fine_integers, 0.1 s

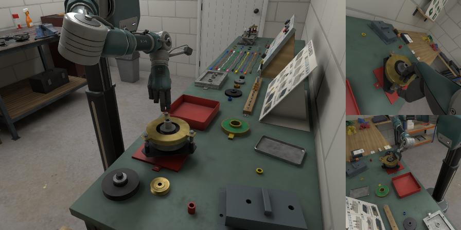R 379 -201 145, 0 1 -100, 44 -90 -1, 21, tips 15 29 125, 23 64 125, 6 65 125, -10 40 66, -21 39 60. Base. Camera 713 -848 534, -37 78 -51, 91 42 -2
37885,-20090,14460,-30531,-7151,30,2093,1510,2889,12455,2333,6448,12523,586,6515,12482,-978,4018,6626,-2112,3908,5974,0,0,0

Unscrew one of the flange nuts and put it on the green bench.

37899,-19994,14010,-30517,-7180,60,2102,1520,2868,12458,2333,6468,12527,584,6534,12489,-985,4021,6649,-2105,3916,6008,9,-5,4
